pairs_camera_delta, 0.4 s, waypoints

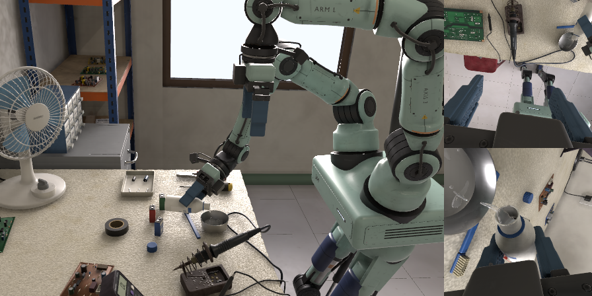R -99 157 1172, -63 68 -38, 0 -49 -87, 43. L 63 -56 859, -5 91 40, -10 -40 91, 94. Camera 686, 5 -91 -40

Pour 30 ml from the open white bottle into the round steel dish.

R: position x=+0 y=-1 z=-2 rotation rx=+1.0 ry=-1.5 rz=+1.0 grip=-10 | L: position x=+0 y=+0 z=+0
